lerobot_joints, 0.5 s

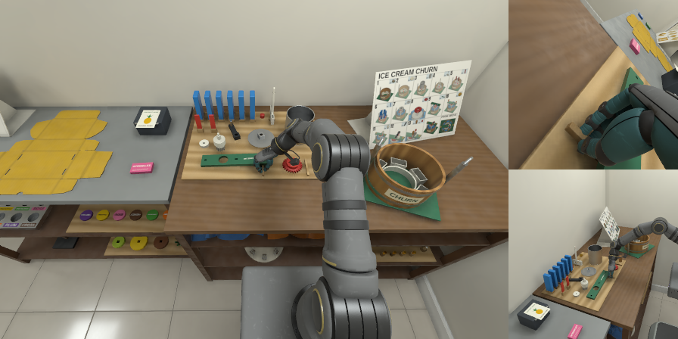R joints 1 55 5 75 41 57 -114, 543 126 863, 1 0 -100, -1 100 0, 2, tips 10 31 104, 18 45 105, 3 46 106. Torso joints 577. Base. Head 0 52. Camera 18 160 1542, 61 0 -79, 0 -100 0
{"j1.pos": 1.0, "j2.pos": 54.7, "j3.pos": 4.7, "j4.pos": 74.8, "j5.pos": 41.1, "j6.pos": 57.0, "j7.pos": -114.2, "grip.pos": 2, "thumb_x.pos": 10.0, "thumb_y.pos": 31.4, "thumb_z.pos": 103.8, "index_x.pos": 17.7, "index_y.pos": 45.4, "index_z.pos": 104.9, "middle_x.pos": 3.1, "middle_y.pos": 45.8, "middle_z.pos": 105.8, "t1.pos": 576.9, "forward.pos": 0.0, "left.pos": 0.0, "turn_left.pos": 0.0, "pan.pos": 0.0, "tilt.pos": 52.1}

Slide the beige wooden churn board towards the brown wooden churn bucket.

{"j1.pos": 1.6, "j2.pos": 52.8, "j3.pos": 5.1, "j4.pos": 78.7, "j5.pos": 41.4, "j6.pos": 56.0, "j7.pos": -115.3, "grip.pos": 0, "thumb_x.pos": 17.7, "thumb_y.pos": 64.1, "thumb_z.pos": 85.2, "index_x.pos": 16.0, "index_y.pos": 25.2, "index_z.pos": 93.9, "middle_x.pos": 4.3, "middle_y.pos": 31.4, "middle_z.pos": 98.3, "t1.pos": 576.9, "forward.pos": -0.2, "left.pos": -0.1, "turn_left.pos": 0.0, "pan.pos": -0.2, "tilt.pos": 52.0}
